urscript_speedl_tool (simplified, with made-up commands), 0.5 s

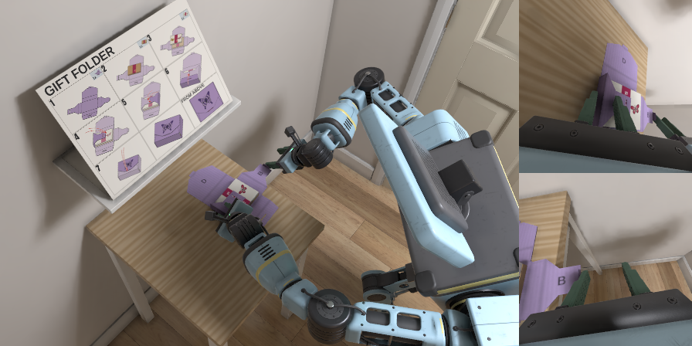R 84 1306 976, -56 71 44, 58 -5 81, 58. L -72 1278 754, -32 66 68, 51 -48 71, 29. Base. Camera 1311, 2 82 57, 100 -2 0

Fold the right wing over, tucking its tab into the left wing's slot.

right: speedl(in_tool([0.052, -0.023, -0.052, 0.01, 0.00, -0.01]), a=5)
right: rq_move(121)
left: speedl(in_tool([0.000, 0.000, 0.000, 0.00, 0.00, 0.00]), a=5)
left: rq_move(190)
set_base([0.000, 0.000, 0.000])
